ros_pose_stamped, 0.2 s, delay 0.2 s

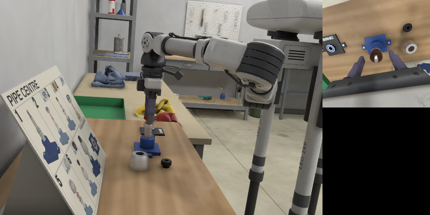R 596 13 120, -1 0 -100, -1 100 0, 70. Base. Camera 728 1038 386, -16 -96 -23, -99 14 8
pose: {position: {x: 0.5962, y: 0.0131, z: 0.1201}, orientation: {x: 0.003, y: -1.000, z: 0.000, w: 0.003}}
gripper: {position: 0.0697}
base: {forward: 0.0000, left: 0.0000, turn_left: 0.000}

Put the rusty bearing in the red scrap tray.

pose: {position: {x: 0.5967, y: 0.0133, z: 0.1199}, orientation: {x: 0.003, y: -1.000, z: 0.000, w: 0.003}}
gripper: {position: 0.0297}
base: {forward: 0.0001, left: 0.0000, turn_left: 0.000}
